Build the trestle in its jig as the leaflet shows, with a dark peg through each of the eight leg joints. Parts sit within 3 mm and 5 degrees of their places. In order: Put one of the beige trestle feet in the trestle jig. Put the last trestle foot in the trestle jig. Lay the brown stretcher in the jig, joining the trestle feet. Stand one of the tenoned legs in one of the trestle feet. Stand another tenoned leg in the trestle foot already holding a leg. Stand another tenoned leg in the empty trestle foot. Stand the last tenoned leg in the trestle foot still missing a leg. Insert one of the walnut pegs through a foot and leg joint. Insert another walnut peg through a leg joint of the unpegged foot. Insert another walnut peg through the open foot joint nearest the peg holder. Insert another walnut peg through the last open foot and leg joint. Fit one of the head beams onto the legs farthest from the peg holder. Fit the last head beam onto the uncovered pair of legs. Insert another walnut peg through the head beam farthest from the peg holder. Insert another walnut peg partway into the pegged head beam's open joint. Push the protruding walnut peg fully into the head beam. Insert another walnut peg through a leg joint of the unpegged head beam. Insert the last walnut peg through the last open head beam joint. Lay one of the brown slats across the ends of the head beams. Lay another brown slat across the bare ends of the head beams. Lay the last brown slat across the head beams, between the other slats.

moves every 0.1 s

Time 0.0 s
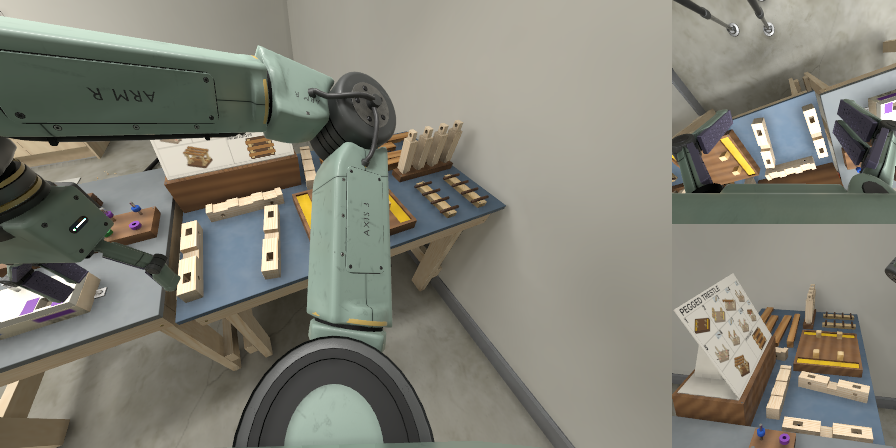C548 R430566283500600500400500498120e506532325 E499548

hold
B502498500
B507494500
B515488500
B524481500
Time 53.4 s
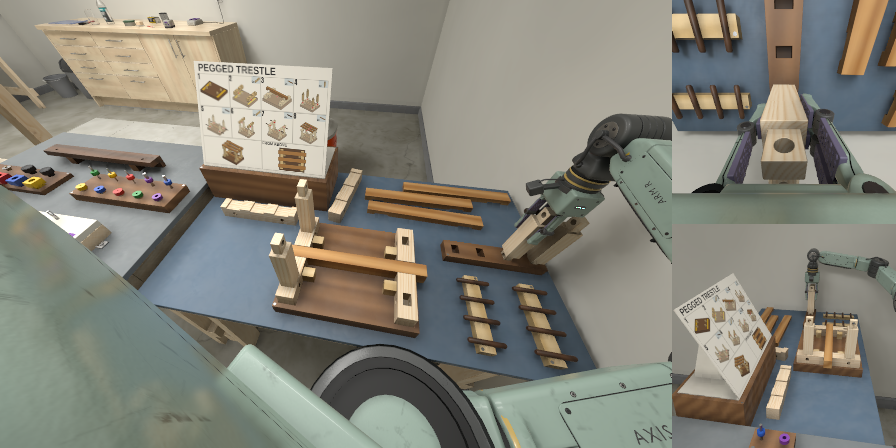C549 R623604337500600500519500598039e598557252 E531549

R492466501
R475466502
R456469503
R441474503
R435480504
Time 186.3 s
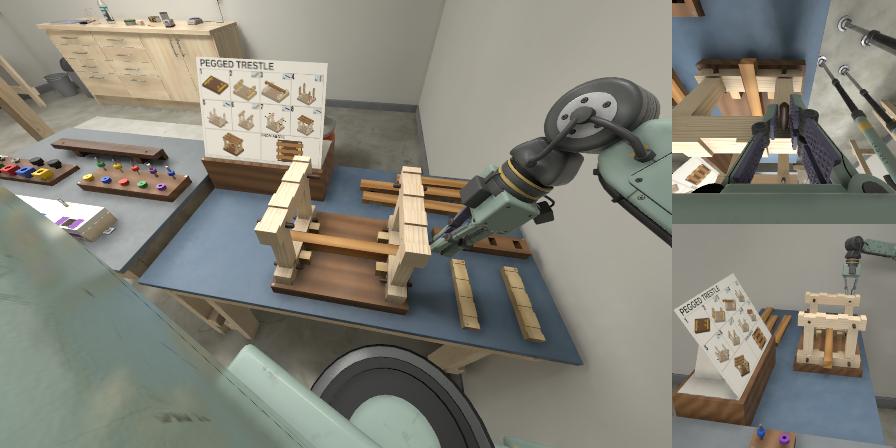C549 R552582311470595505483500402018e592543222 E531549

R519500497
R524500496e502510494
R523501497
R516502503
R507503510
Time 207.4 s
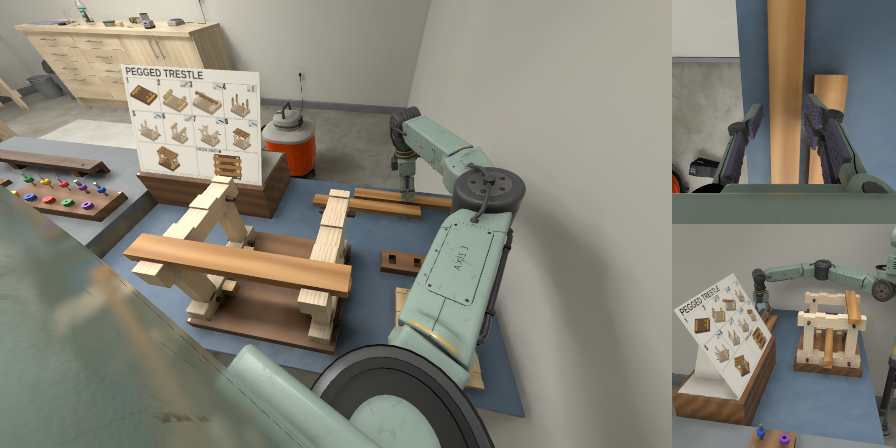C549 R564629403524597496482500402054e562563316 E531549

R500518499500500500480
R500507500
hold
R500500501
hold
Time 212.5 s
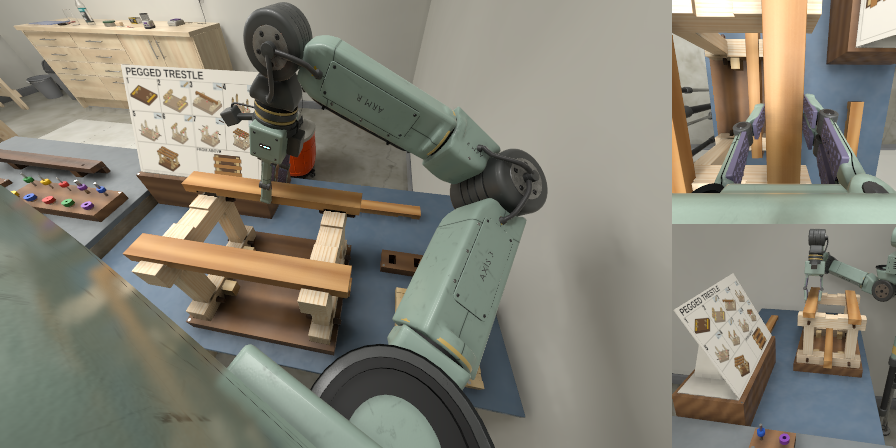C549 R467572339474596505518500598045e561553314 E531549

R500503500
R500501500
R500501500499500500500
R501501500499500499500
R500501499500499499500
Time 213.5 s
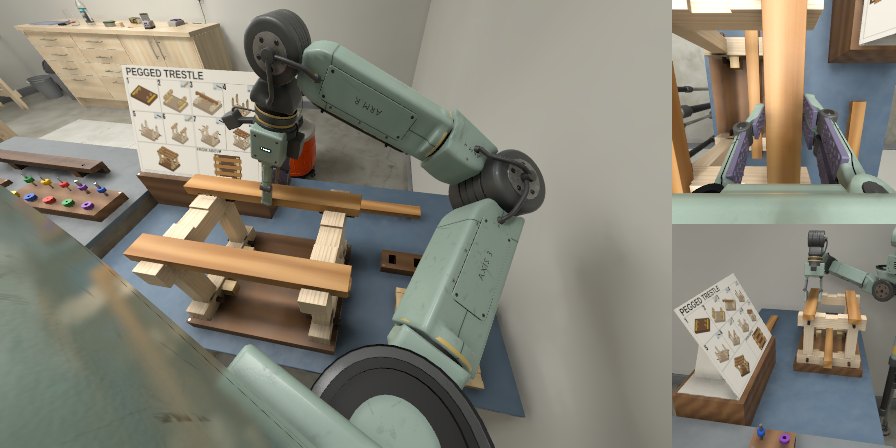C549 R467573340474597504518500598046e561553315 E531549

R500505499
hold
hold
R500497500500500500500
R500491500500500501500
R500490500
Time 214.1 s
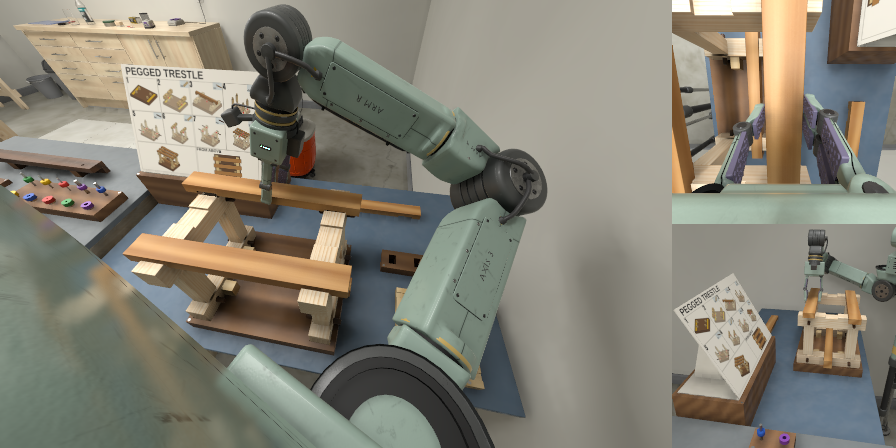C549 R467571339474596505518500598045e561553314 E531549

hold
hold
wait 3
R500501500
R500504500
R500505500500499500500
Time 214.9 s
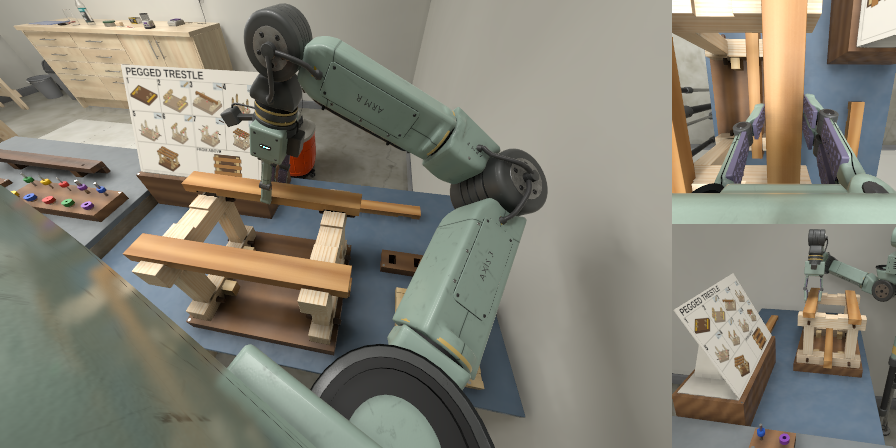C549 R467572339474596505518500598045e561553315 E531549

R501504500
R501503500500500500500
R501502500500499499500
hold
R500499500500500500500
hold
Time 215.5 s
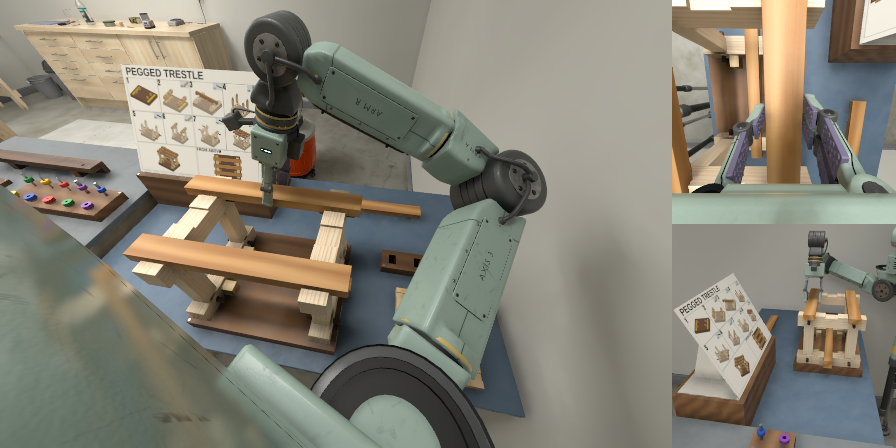C549 R468573339475597504517500598045e561553315 E531549

R500499500500499500500
R501499500
hold
R500499500500501500500
R499500500500499499500
hold
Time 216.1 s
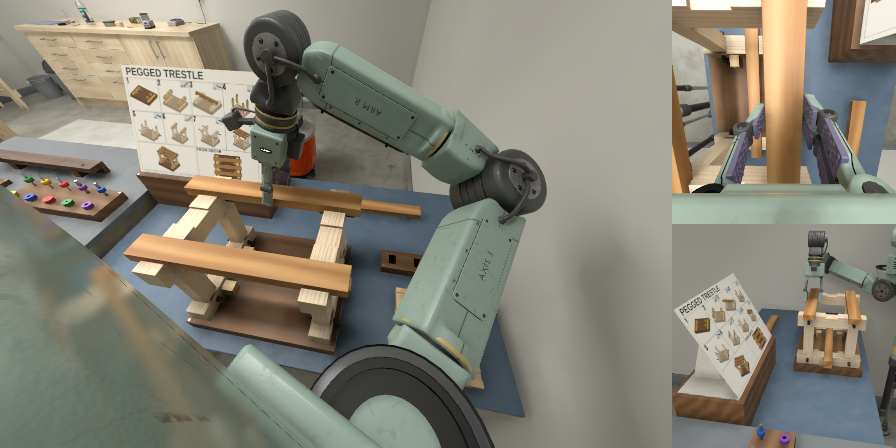C549 R467573339475597504517500599045e561553315 E531549

R499499500500500500500
R499499500
R499502500
R500504500
hold
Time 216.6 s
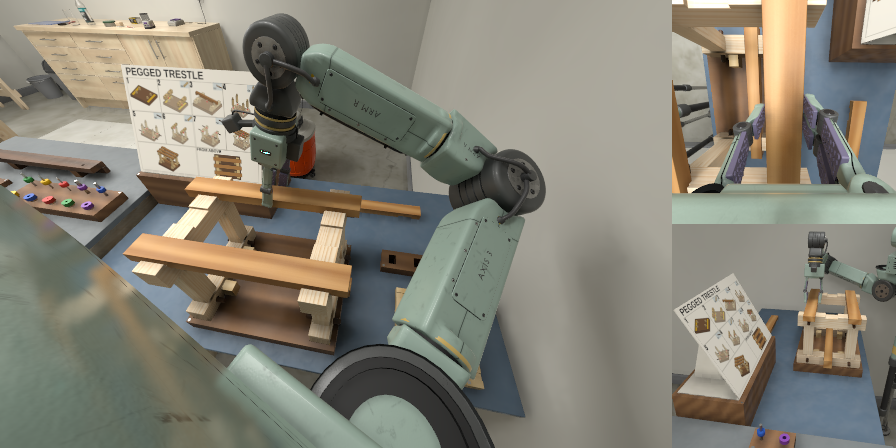C549 R467574339475597504517500598045e561553315 E531549

hold
hold
R500501500500500500514
R500498500
R500490500
R501480500e499483495
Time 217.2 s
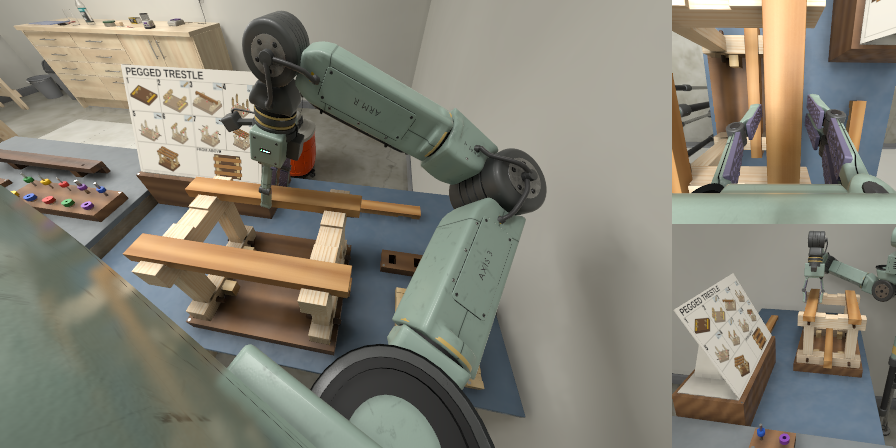C549 R467573339475597504517500598060e561552315 E531549

R504473503e500473490
R510470508
R521479519
R533492530
R542506538e518503487
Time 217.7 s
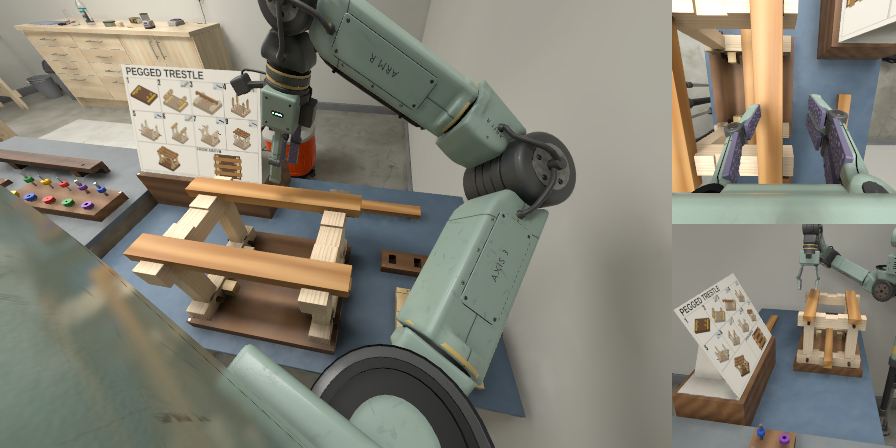C549 R476561347475597504517500599060e563546311 E531549

R545516541e520504485
R546522541
R545526540
R543529539e512510492
R543531539e510505492
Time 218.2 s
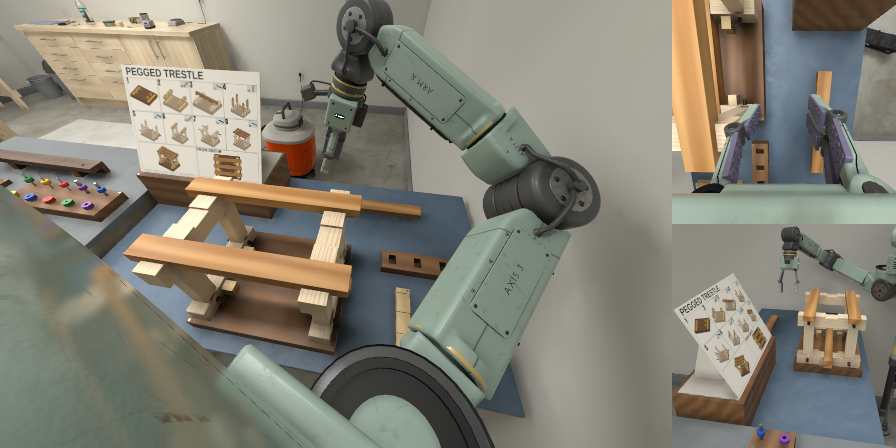C549 R499573367475597504517501599060e571551305 E531549

R541532536
R539535535
R538541535
R535544532
R530549528
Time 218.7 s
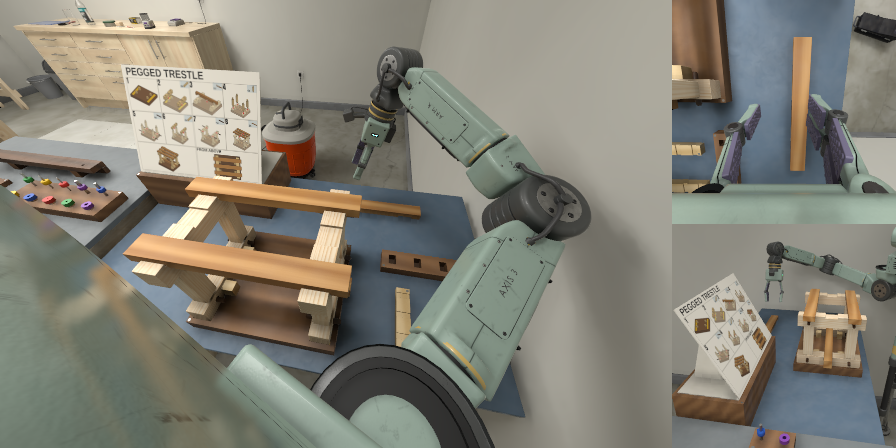C549 R519592385475597504517501599060e573560306 E531549

R525552523
R517551517
R510544510
R504533505
R502521502
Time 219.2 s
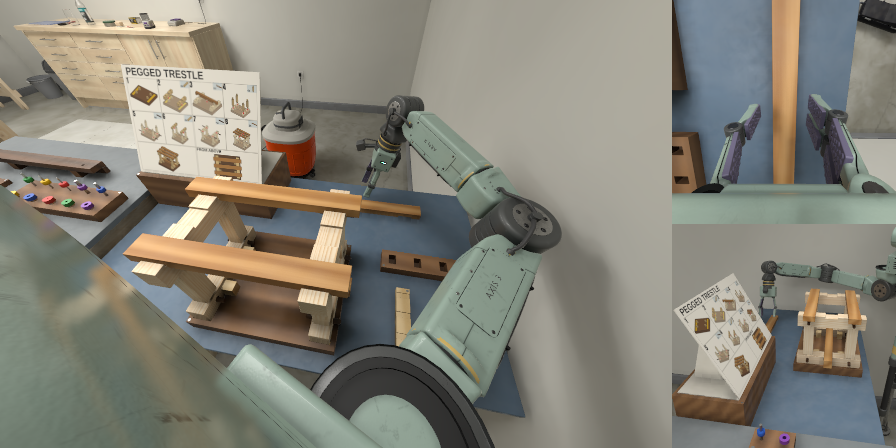C549 R528616393475597504517500599060e574571307 E531549

R500511500
hold
hold
hold
R500511500
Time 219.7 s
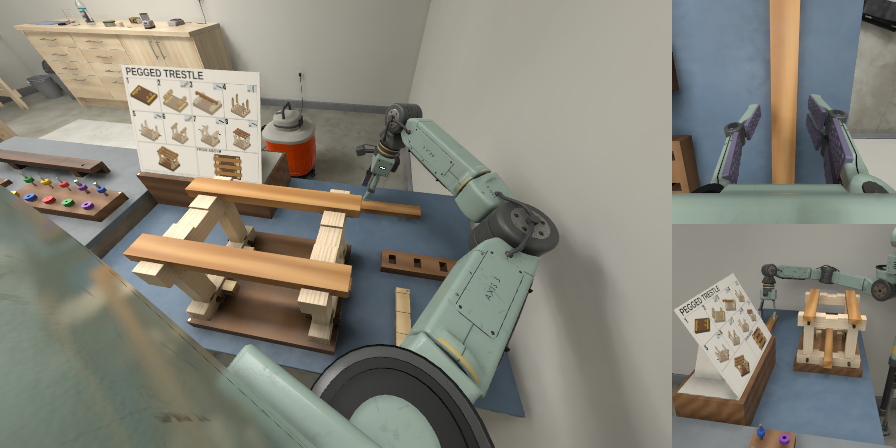C549 R528618393475597504517500598060e574573307 E531549

R500523500
R500533500
R500533500
R500526500
R500517500500500500474
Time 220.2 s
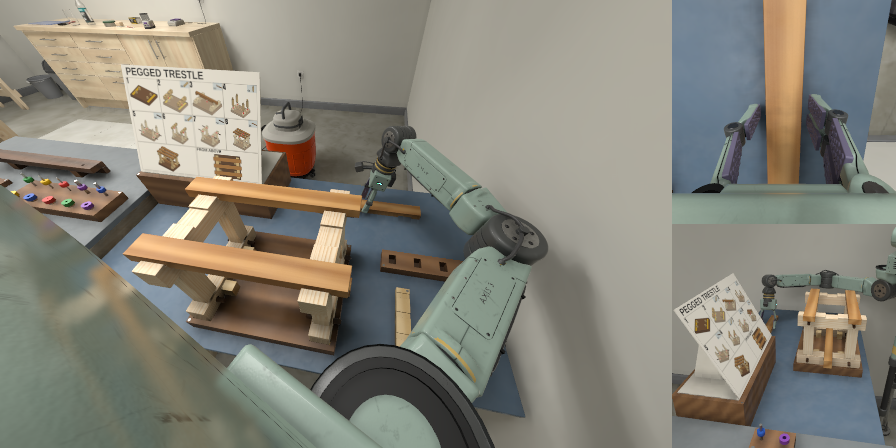C549 R528633393475597504517500598060e575580306 E531549

R500507500
hold
R500500500
hold
hold
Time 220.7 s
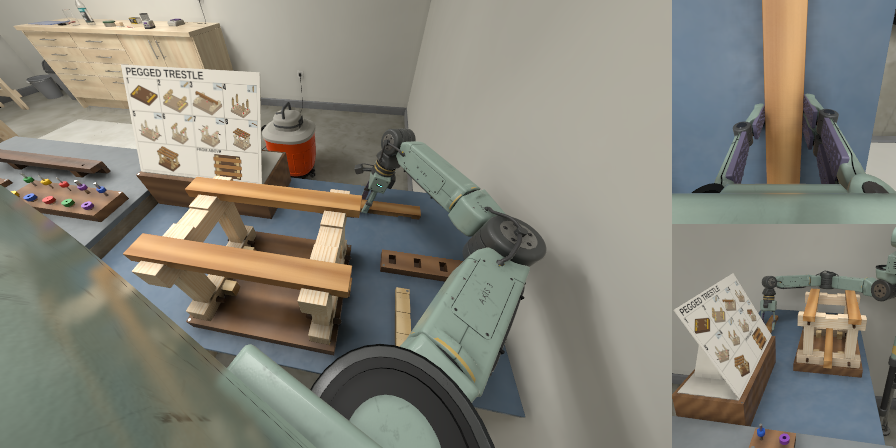C549 R528634393475597504517500598046e575581306 E531549

R500498500
R500486500
R499470500
R498450498
R496438495
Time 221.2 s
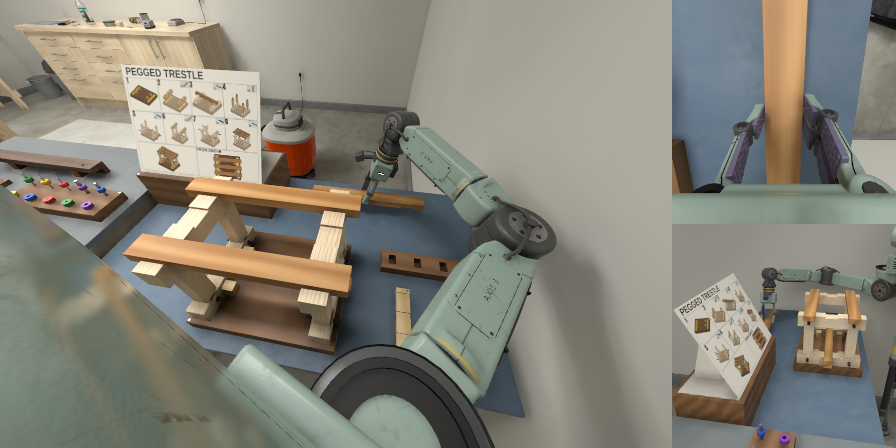C549 R527620393475597504517500598045e575575306 E531549

R492432490
R488432486
R484435481
R479439476
R474443469
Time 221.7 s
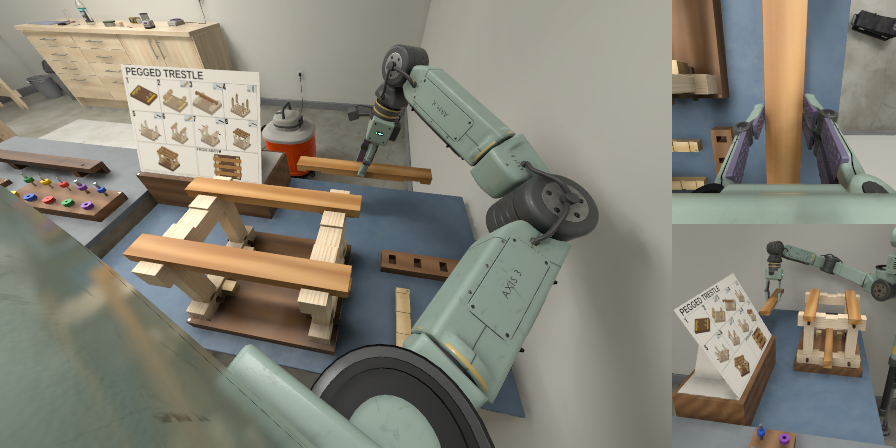C549 R519586383476597505518500598045e574557305 E531549

R470450464e500478492
R465457459500500501500
R462464456
R460471453
R457476450
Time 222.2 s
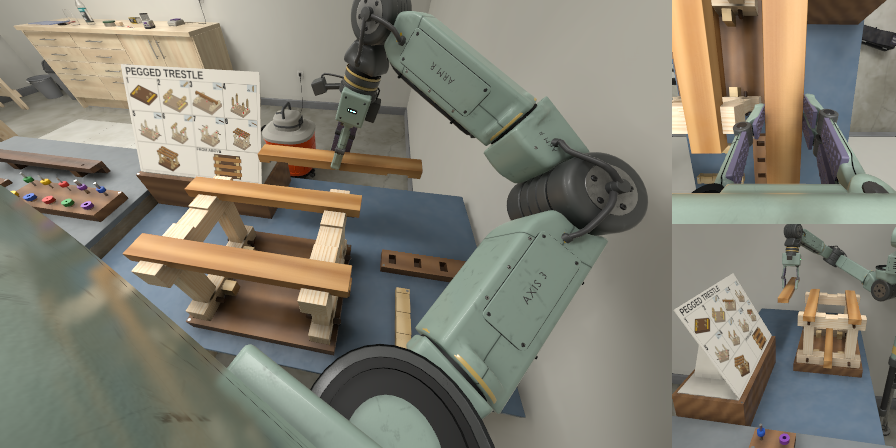C549 R500567361476597505518499598045e574546300 E531549

R456481449499500501500
R455484448
R455488447499500502500
R455490448
R456495449e487489507
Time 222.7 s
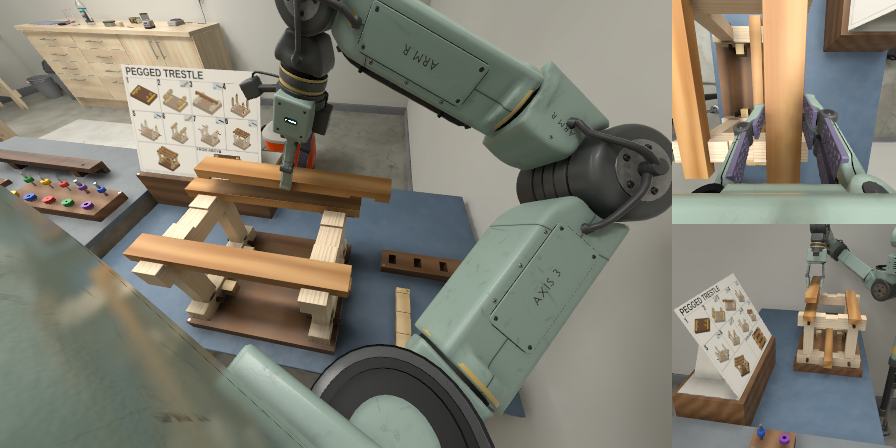C549 R477560334474597505518500598045e571536298 E531549

R457501450e483499517
R465512460e487504516
R475521472e491511516
R487523485e495520517
R495520495e499521513
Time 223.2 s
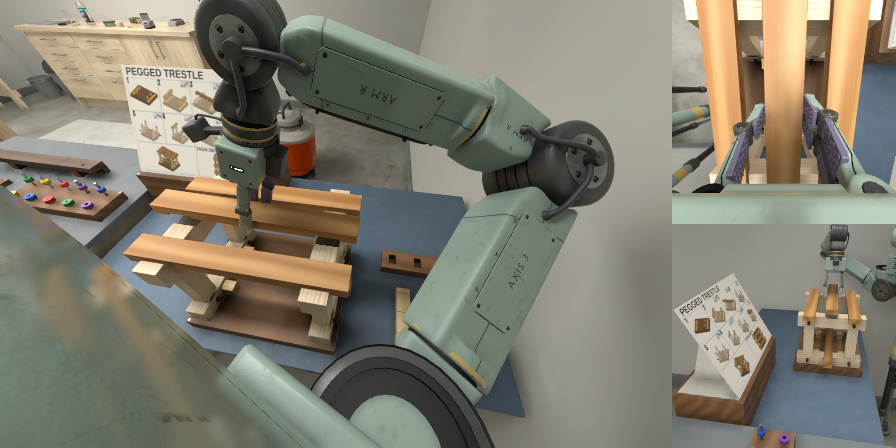C549 R464568318474596505518500598045e564539306 E531549

R499511500
R500504499
hold
hold
R500499501
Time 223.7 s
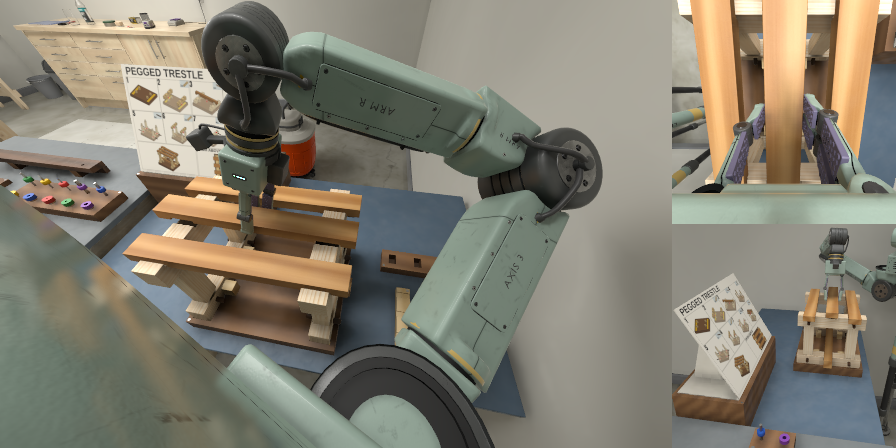C549 R464570318474596504518500598045e565542307 E531549

R499499501
R499500501500499500500
R499503500
R500505500
R500505500
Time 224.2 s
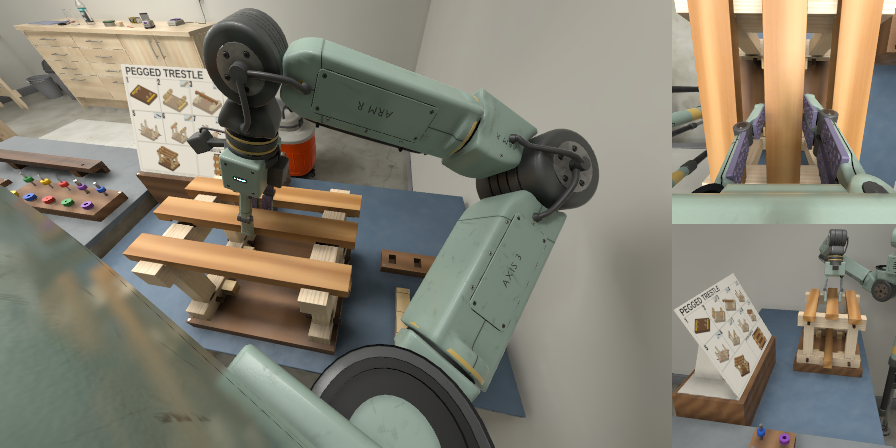C549 R463571319474596504517500599045e564542308 E531549

R500504500
R499502500
hold
R501500500
R501500499500500499500
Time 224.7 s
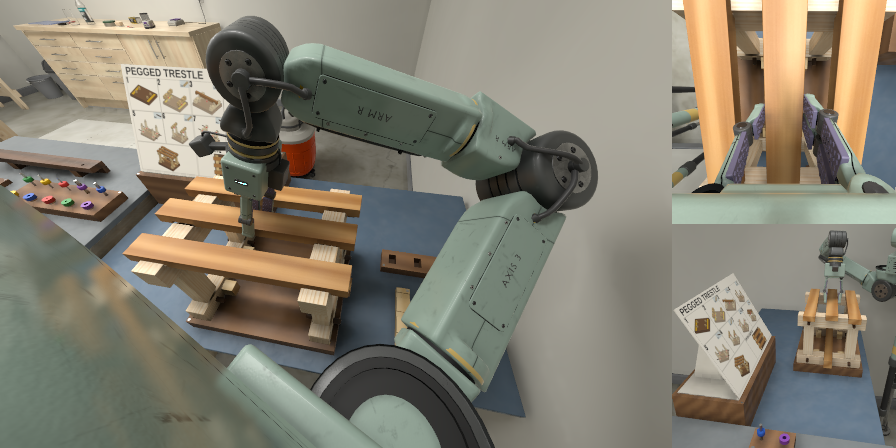C549 R464573319474596504517500599045e565543308 E531549

R500500498500499499500
R499500499
R500500502500501500500
R501501502
R500503501
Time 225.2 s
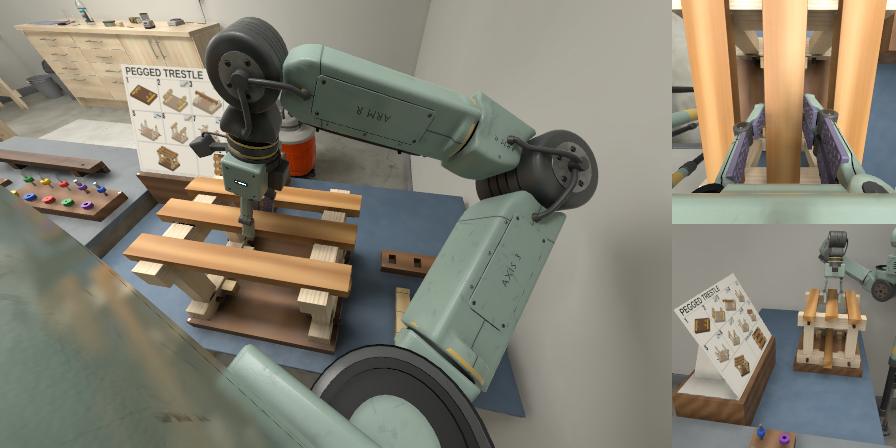C549 R463573319474596504518500598045e565543308 E531549

R500505499
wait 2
R500497499500499500500
R500492499
R500491500500500501500
hold
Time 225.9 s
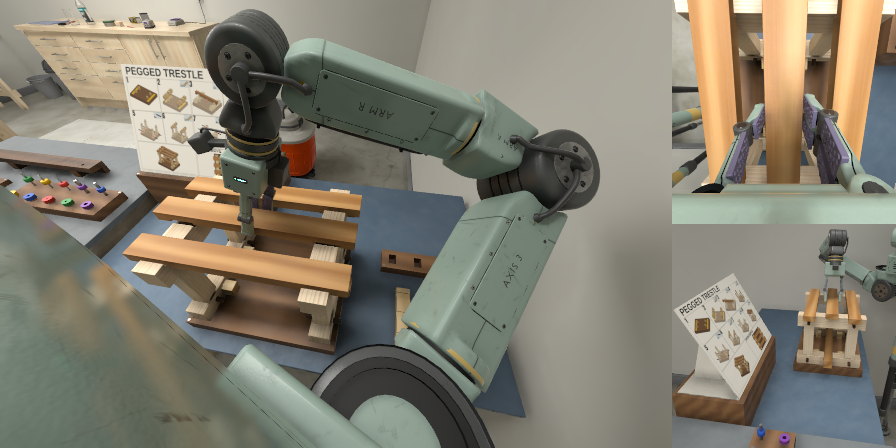C549 R463571318473596504517500599045e565542308 E531549

hold
R500499500
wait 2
R500501500
R500502500
R500504500
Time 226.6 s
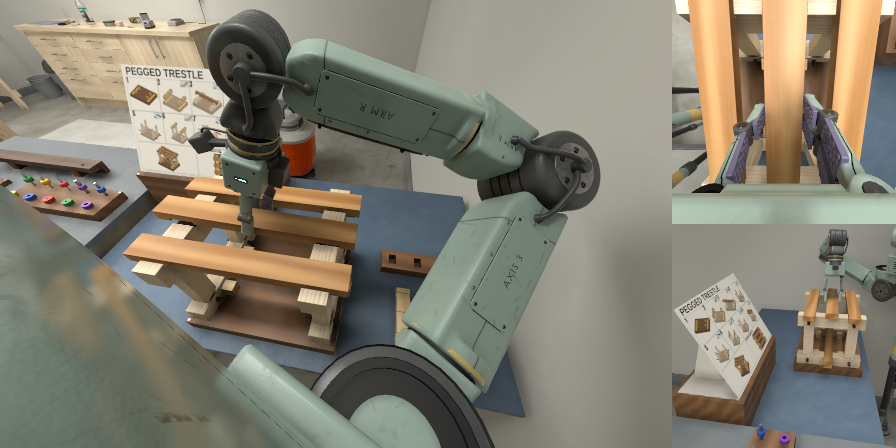C549 R463571319473596504517500599045e565543308 E531549

R500504500500500499500
R500503500500500498500
R500502500500499498500
hold
R500500500500500499500
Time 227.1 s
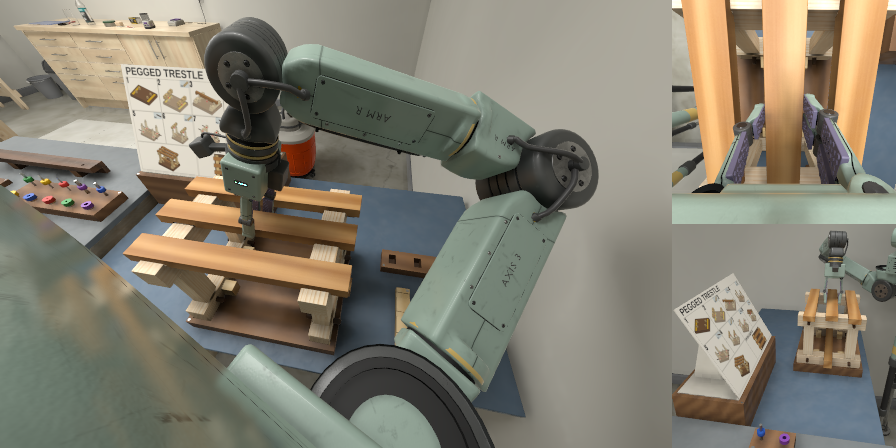C549 R463573319474597504517500599045e564543308 E531549

R501500500500501499500
hold
R501500500500499500500
R501499500500500500500
R500499500500501500500
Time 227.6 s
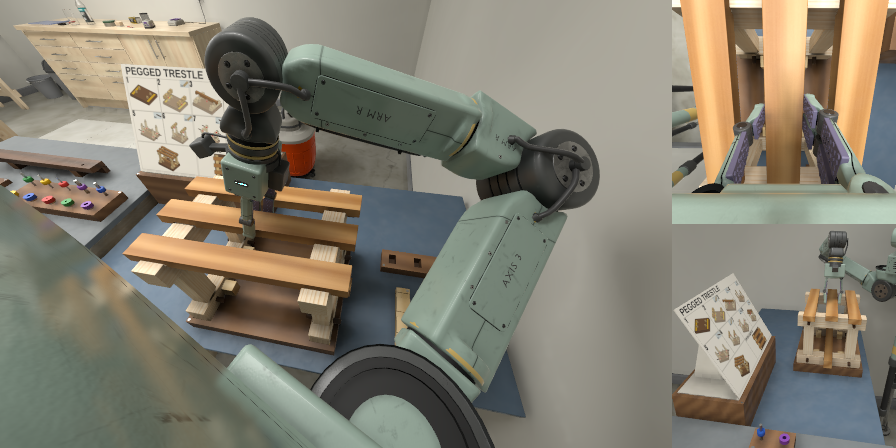C549 R464573319475597504517500598045e565542308 E531549

hold
R499499500500499500500
R499499500500500500500
R499500500500502500500
R500502500500501500500
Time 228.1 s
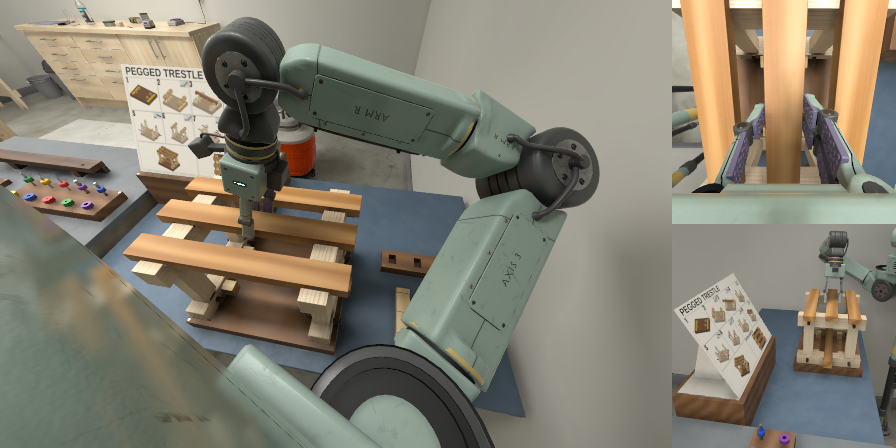C549 R463573319475597504518500598045e564542308 E531549

R500504500500500500500
hold
R500501500
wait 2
R500500500500500500514
R500498500
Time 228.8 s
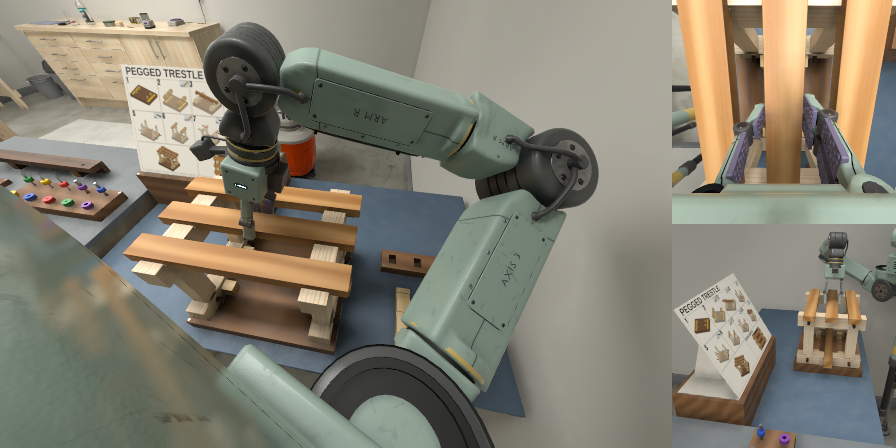C549 R463574319476597504518500598046e564542308 E531549

R500491500
R500482499
R500471497
R499463493500500500520
R497463488
